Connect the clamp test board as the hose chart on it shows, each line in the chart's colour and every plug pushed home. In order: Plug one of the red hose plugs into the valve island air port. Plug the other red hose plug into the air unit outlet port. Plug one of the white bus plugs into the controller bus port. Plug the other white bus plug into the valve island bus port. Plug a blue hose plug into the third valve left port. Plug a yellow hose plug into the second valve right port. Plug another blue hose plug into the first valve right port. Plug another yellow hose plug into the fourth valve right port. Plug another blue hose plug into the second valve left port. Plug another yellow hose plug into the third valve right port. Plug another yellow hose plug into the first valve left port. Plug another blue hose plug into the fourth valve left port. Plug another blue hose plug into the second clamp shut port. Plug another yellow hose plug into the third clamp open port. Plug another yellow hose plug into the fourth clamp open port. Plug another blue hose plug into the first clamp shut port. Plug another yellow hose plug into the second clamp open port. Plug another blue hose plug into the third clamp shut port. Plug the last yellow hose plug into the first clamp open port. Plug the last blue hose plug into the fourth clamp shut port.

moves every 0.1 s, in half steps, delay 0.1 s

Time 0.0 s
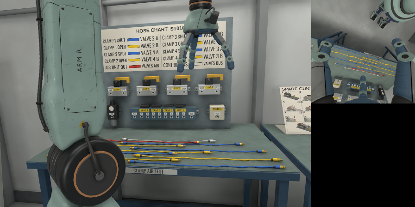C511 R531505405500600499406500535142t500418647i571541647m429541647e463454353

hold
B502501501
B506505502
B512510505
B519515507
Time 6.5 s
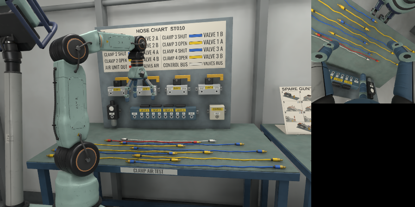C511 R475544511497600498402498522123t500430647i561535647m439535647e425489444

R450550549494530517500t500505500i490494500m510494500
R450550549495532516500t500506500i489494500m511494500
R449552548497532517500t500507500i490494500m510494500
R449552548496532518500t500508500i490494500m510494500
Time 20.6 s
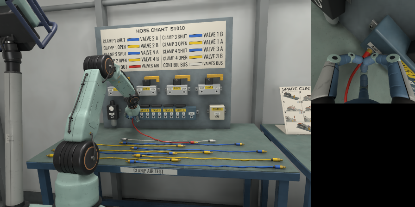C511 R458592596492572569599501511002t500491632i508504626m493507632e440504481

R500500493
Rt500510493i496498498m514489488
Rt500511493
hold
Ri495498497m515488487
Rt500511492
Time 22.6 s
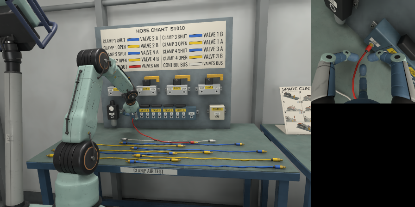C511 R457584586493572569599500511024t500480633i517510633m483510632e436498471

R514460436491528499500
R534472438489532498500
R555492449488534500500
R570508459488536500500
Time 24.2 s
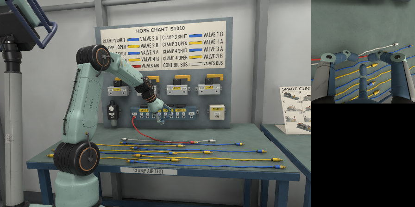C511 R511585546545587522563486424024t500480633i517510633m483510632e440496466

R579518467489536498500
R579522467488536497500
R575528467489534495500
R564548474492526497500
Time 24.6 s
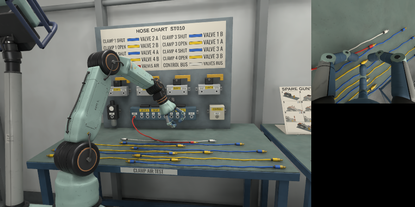C511 R528589538548588502541479411024t500480633i517510633m483510632e448502473

R547566482496514500500
R528570489497506498500
R514556497499502497500
R506540499
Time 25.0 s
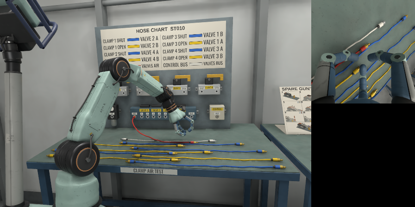C511 R538602533549587491528475407024t500480633i517510633m483510632e457509480

R503524499
R501512498
hold
R500500500
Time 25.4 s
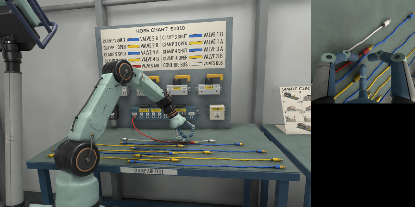C511 R539608533549587491528475407024t500480633i517510633m483510632e458511482

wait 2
R503502499
R506504499
R506508499500502500500
R506508499
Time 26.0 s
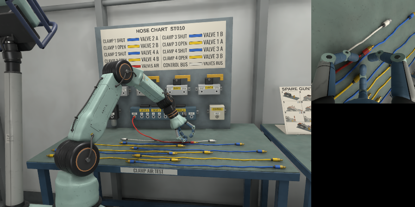C511 R540609533549587491528475407024t500480633i517510633m483510632e459511482

R508508498
R508510498500502500500
R506510499
R506508499
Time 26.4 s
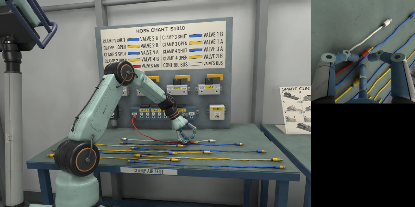C511 R542610532549587490527475407024t500480633i517510633m483510632e460512483

R508508498
R507508500500502500500
R504510500
R503510499
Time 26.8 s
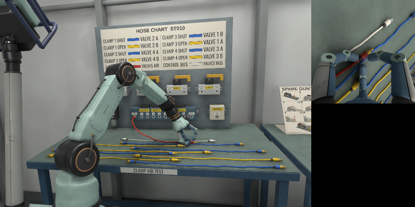C511 R543612532549587490526475407024t500480633i517510633m483510632e461514484

R501510498
R500500500m500500501
hold
hold
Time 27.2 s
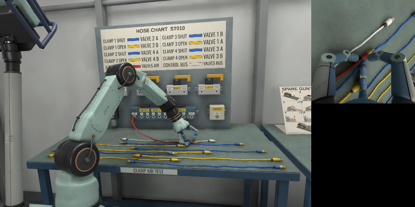C511 R543613532549587490525475407024t500480633i517510633m483510632e462514484

hold
hold
Rm499500501
R501502498t500505500i496497500m504498500
R501508498
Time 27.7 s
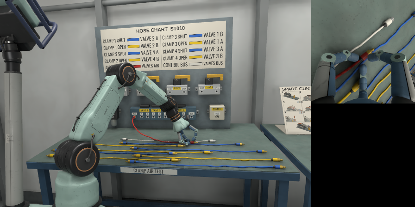C511 R543613532549587490526475407024t500480633i517510633m483510632e462514484

R501512498t500505500i496497500m504498500
R500512500500500500500t500504500i495498500m503497501
R501512498t500504500i495498500m503497501
R501514498t500499500m503497501
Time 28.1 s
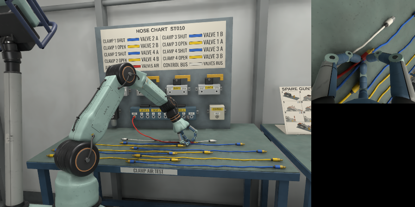C511 R543614532549587491525475406014t500486632i515508633m488508632e462514484

Ri495497500m504497500
R501516498m504497500
Rm500499500
Rt500501500i498500499m501499499
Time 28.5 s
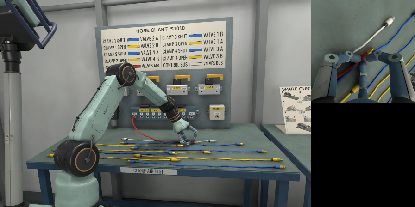C511 R543614532550586491525475406013t500485632i515508633m490506633e462514484

Rt500505498i493497496m506496496
Rt500508495i488494492m511493491
Rt500510494i485492490m513491489
Ri487493493
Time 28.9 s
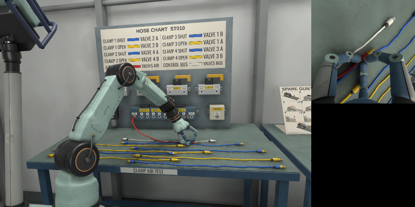C511 R543614532549586491525475406009t500486632i513507630m493506632e462514484

R501508498i493496497
R502496497t500508495i494498499m511490491
R502484497
R498470499
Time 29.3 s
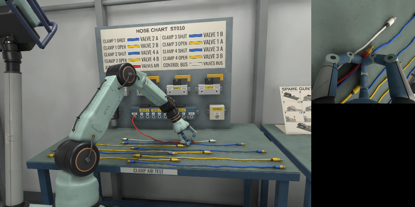C511 R543614532549587491525476406001t500488631i505501626m494507631e462514484

R494458501t500506497i497500500m508491493
R492450502t500507497
R492452502
R493472500i496500499m509491492
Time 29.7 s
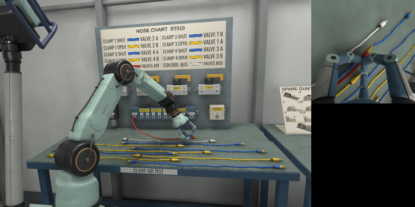C511 R542605532549587490526475407001t500488632i506501628m495507633e459511481

Rt500507496
hold
Rt500508495i495499498
R499498502
R490484505500494500500
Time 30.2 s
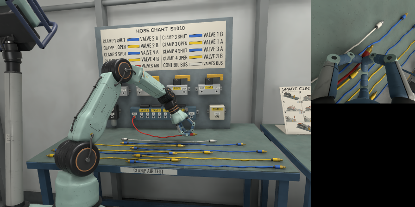C511 R541602532549587490525475407001t500489633i506501628m495507633e458510480

R478466510501488498500m510490491
R462442516501480498500
R451422521501474498500
R445414524501470498500t500508495i494498497
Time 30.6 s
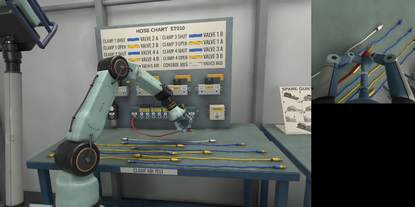C511 R537595534550586495533475409001t500489633i506501629m495507634e453506477

R439414526502470497500t500510494i493498496m512489489
R435420525502470497500t500511493i492497495m513488488
R429426524503470499500t500511492i491497494m514488486
R422436522503470499500t500511492i491496494m514487486
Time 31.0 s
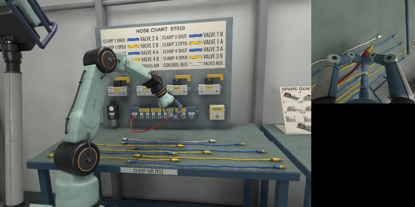C511 R523576541553585508553475419001t500489633i505501629m495508634e443498468

R415444523501470498500
R406456522501470498500t500510493i492497495m512488488
R401468519501470498500t500511492i491496494m514487486
R398478516501470498500
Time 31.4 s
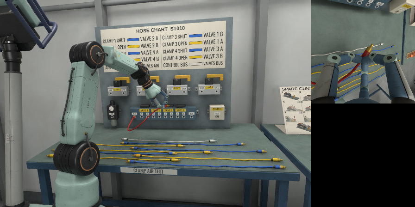C511 R505564546551584521569475433001t500489633i505501629m496508634e434492458

R396484515503470499500
R396488515503470499500
R394488514501470498500
R394490514501470498500
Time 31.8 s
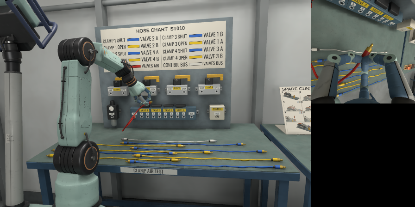C511 R482559551546582533582474450001t500489633i505501629m496508634e429490449

R394490514502470501500
R396490515502470501500
R395494517501468498500
R396500523501468498500
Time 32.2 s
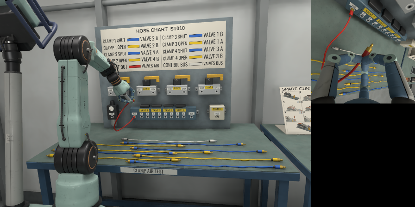C511 R459557555539581544591473469001t500489633i505501629m496508634e428489443

R400508527503470499500
R408524534503470499500
R414540543501468498500
R429558550501468498500
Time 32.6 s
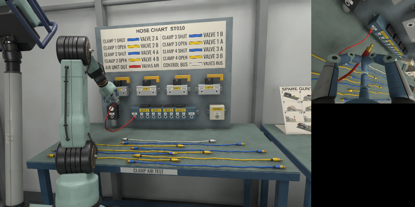C511 R437558561530579553595471491001t500489633i505501629m496508634e429489444

R445572555503470499500
R460580557502476501500t500512492
R467584560502484501500
R472584560502492501500
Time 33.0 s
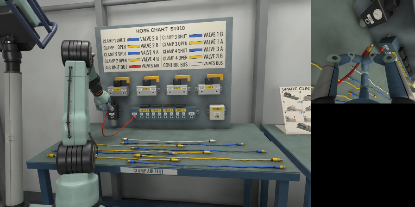C511 R424573573519579559594469511001t500490633i506501629m497508634e427492457

R476582558500496500500i490496493
R484564552
R494542543
R503522537
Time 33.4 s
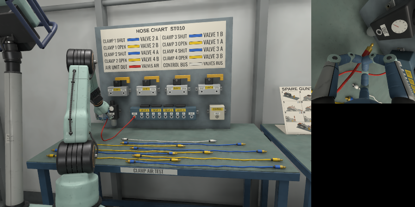C511 R419589586517579559594469515001t500490633i506501629m497508634e423499474

R505512534t500509494i493498496m510488489
R505508526m509489490
R503506518
R501504510
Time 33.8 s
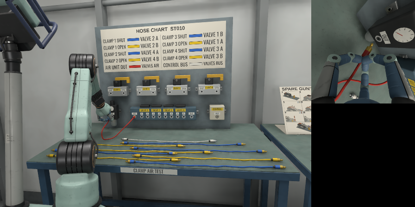C511 R420593593517579559594469515001t500490633i506501629m497508634e423503480

R501500506
Rt500506496i496500499m506490493
hold
hold
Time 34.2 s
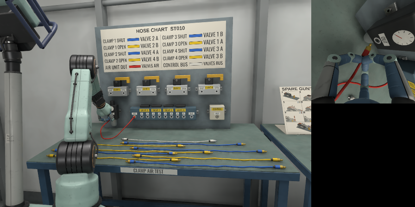C511 R420593594517579559594469515001t500490633i506501630m496508634e423503482

hold
R500500500502500501500
R502500504504500500500
R505498508506500499500
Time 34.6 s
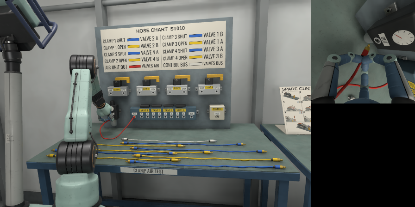C511 R420593594516578560594469515001t500489634i506501630m496508634e423503481

R506496509506500499500
R505496508506500499500
R505496508506500499500
R504498509506500499500
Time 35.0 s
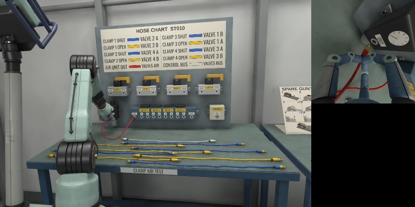C511 R421592596517576563594468513001t500489634i506501630m496508634e423503482

R503500511
R503500511
R499498509
R492498509t500507495i496500498m507490492
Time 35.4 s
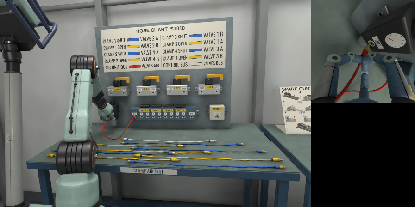C511 R422592598518574565594467512001t500489634i506501630m496508634e423504483

R489500510t500508494i494499497m509489491
R491502511t500510494i493498496m510489490
R495502508t500510494i492498495m511489489
R497500508t500509494i489497493m512489488
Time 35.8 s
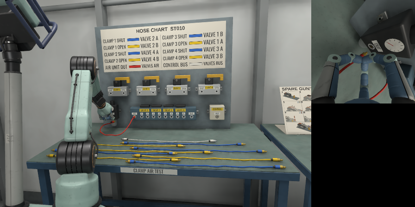C511 R420592600518574565594467512000t500491632i507501631m497506634e422505484

R501500510t500510493i488496491m513488487
hold
hold
Rt500510493
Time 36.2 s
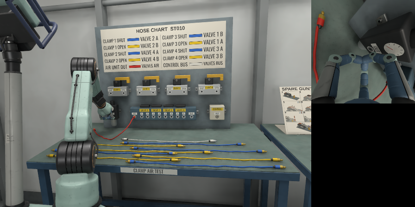C511 R420592602518574565594467512000t500492632i507500631m498505633e422506485

R500500500
Rt500506496i492499495m507492492
Rt500501499i498502500m501495497
Ri499502500m500495497
